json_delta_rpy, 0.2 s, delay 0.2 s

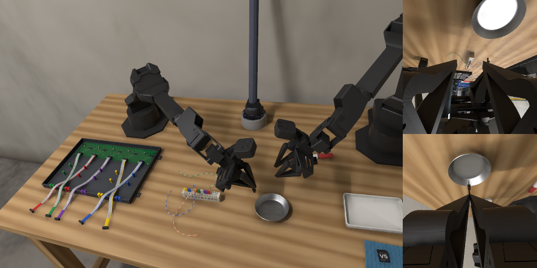R 409 83 113, -2 64 -77, -100 3 5, 1. L 353 142 130, 12 -68 -73, 98 19 -1, 35. Camera 956 229 795, -69 -34 -64, -31 94 -16

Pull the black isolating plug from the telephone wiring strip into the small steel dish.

{"right": {"position": {"x": -1.0, "y": 15.4, "z": -11.7}, "rotation": {"roll": -0.3, "pitch": 0.3, "yaw": 0.0}, "grip": 0.00}, "left": {"position": {"x": -14.3, "y": 43.2, "z": 18.4}, "rotation": {"roll": 1.9, "pitch": -0.2, "yaw": 2.8}}}
